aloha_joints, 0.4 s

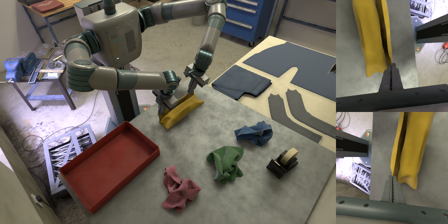R joints 107 25 -117 99 -60 76 -26, 533 -108 69, -30 0 -95, 95 -2 -30, 2. L joints 109 24 -120 99 -59 74 -29, 537 115 68, -29 0 -96, -96 1 29, 2. Torso joints 660. Base. Camera 1134 -585 887, -51 45 -73, 70 71 -5
[1.908, 0.423, -2.092, 1.723, -1.024, 1.297, -0.515, 0.02, 1.876, 0.430, -2.038, 1.729, -1.048, 1.327, -0.449, 0.02, 0.660, 0.000, 0.000, 0.000]

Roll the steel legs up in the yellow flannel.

[1.827, 0.361, -2.062, 1.465, -0.878, 1.500, -0.679, 0.02, 1.802, 0.370, -2.009, 1.481, -0.906, 1.511, -0.611, 0.02, 0.660, 0.000, 0.000, 0.000]
